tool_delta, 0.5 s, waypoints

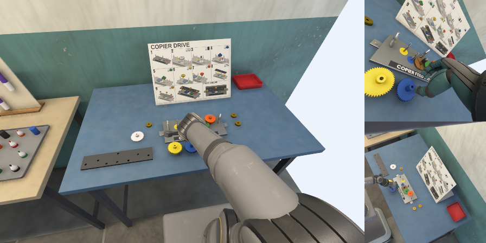R 46 506 396, 3 100 4, 26 -4 97, 32, tips 13 18 104, 20 62 106, 5 62 106. Base. Head -9 47. Camera 574, 0 73 69, 100 0 0

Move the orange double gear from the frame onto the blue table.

R452647493499502451501t500499500i500500500m500501500 B500500500
